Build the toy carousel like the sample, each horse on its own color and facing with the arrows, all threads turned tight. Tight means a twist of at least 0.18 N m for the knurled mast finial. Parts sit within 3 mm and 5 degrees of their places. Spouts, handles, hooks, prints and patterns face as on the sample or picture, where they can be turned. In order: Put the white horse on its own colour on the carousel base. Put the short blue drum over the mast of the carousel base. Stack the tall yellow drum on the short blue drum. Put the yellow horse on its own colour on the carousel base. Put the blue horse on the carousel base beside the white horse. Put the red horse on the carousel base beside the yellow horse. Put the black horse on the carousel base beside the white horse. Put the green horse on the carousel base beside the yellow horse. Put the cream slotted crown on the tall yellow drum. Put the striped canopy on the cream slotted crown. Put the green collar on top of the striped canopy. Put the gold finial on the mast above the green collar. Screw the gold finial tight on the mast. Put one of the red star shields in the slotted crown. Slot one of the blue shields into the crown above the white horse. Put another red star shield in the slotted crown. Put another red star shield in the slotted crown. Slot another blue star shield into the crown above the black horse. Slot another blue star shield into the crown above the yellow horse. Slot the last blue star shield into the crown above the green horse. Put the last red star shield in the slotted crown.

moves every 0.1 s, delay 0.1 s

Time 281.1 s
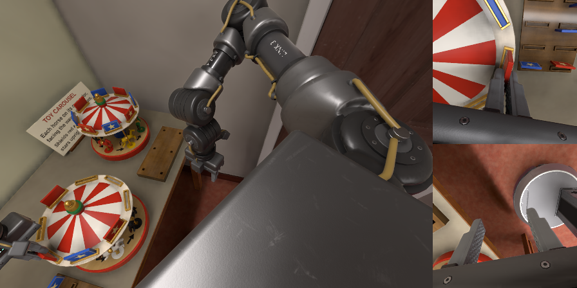C552 R491646332500600500585500447057e518545377 L393635271507600497460500408005e362538225

hold
hold
L500500500
L500501500
L499502501500500501500
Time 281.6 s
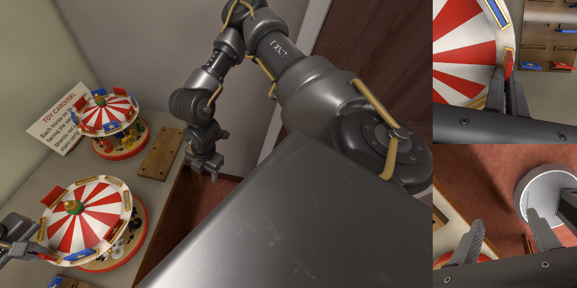C552 R491646332500600500585500447057e518545377 L393635271507600497460500408005e362538225

L498504502
L497505502
L498505501500500501500
L500505500501500503500
L501506499502500505500
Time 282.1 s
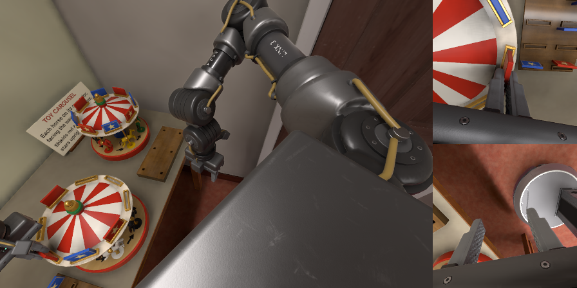C552 R491646332500600500585500447057e518545377 L392637272506600497460500408005e362539226

L501505499503500505500
L501503500
hold
hold
L500500500500500500513
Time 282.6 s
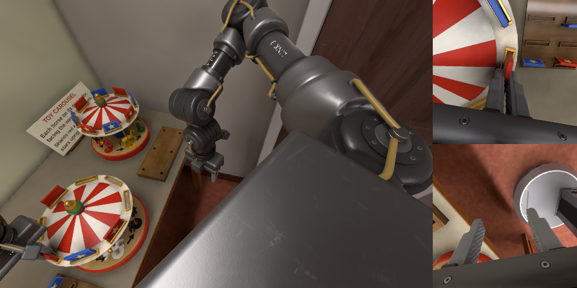C552 R491646332500600500585500447057e518545377 L393639272500600500460500408005e363540227

hold
hold
hold
hold
L501493500
L501483499
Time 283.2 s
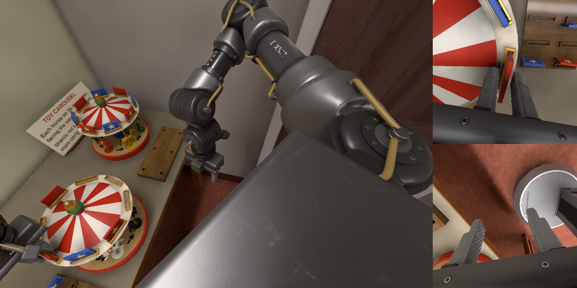C552 R491646332500600500585500447057e518545377 L392639272500600500460500408018e363540227

L501475493500503500500
L502473481500507500500
L502488466500518500500
L503512454500531500500e491505471
L503535449499541500500
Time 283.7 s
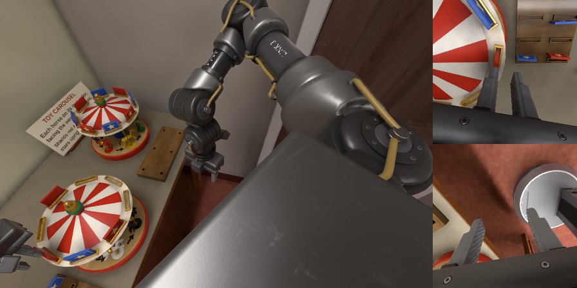C552 R491646332500600500585500447057e518545376 L393629265500600501451500413018e361534220

L503545451500546500500
L503550454500548500500
L504551456500548500500
L504551458500547500500
L504552459500545500500e501548464
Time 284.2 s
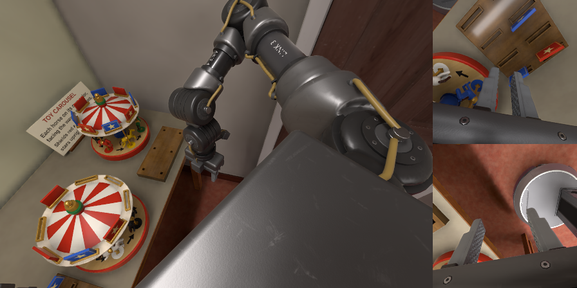C552 R491646332500600500585500447057e518545377 L395650242500600500405500470018e357550206

L502550465500536500500e503545464
L501546474500522500500
L500536486500511500500
L501526495
L501517500
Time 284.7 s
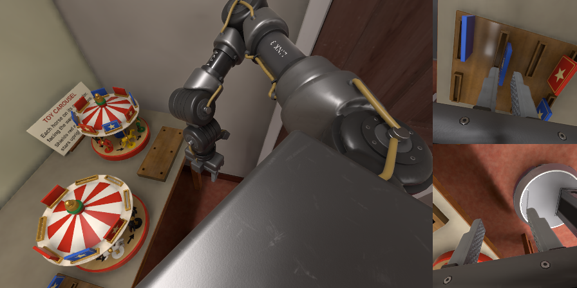C552 R491646333500600500585500447057e518545377 L396673228500600500402500520018e358569193

L501514500
L500511500
L500509500
hold
L500502500
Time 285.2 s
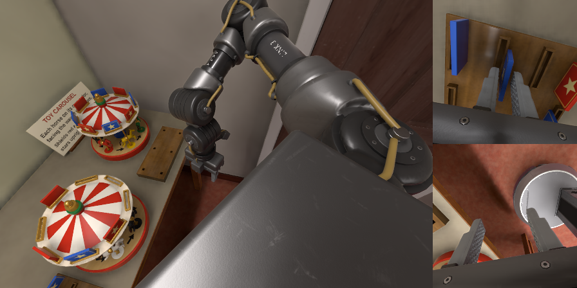C552 R491646332500600500585500447057e518545377 L396680227500600500402500521018e359574192

hold
hold
hold
L500500500500500500482
hold
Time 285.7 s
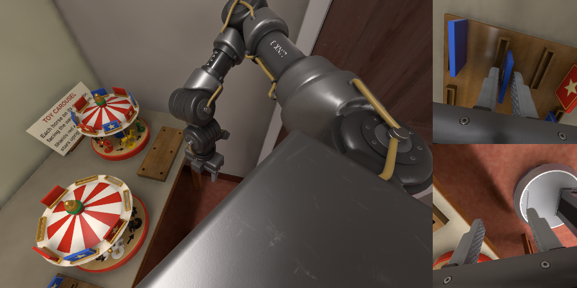C552 R491646332500600500585500447057e518545377 L396681227500600500402500521018e359575192

hold
hold
L501497500
L502487501
L505476504
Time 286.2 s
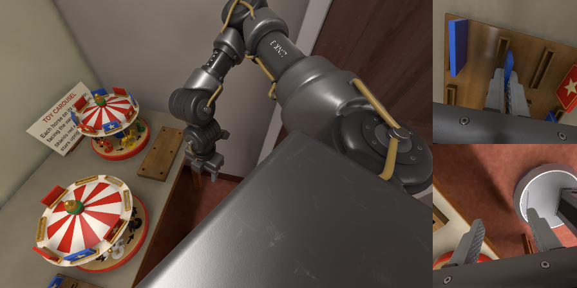C552 R491646332500600500585500447057e518545377 L396680227500600500402500521005e359575192

L517466512500498500500
L531462522500497500500e499481549
L542463530499495501500e505483575
L547466534498493500500e515483588
L550468536498490500500
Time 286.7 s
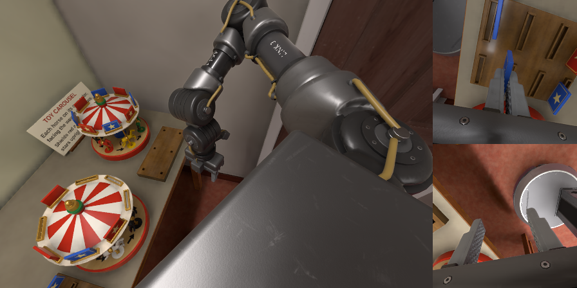C552 R491646333500600500585500447057e518545377 L409664236500600500401500516005e359567208

L551470536498489500500
L551470535498489500500
L552470535498488500500e548468579
L551470535499488500500e554457571
L549470538499488500500e554456558
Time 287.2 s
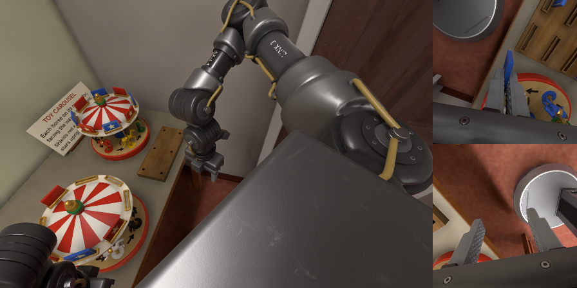C552 R491646332500600500585500447057e518545377 L433649254500600497400500498005e376556250

L543468543499489500500
L533468547498489499500
L514469553499489499500
L497471557499489499500
L480474558499489499500
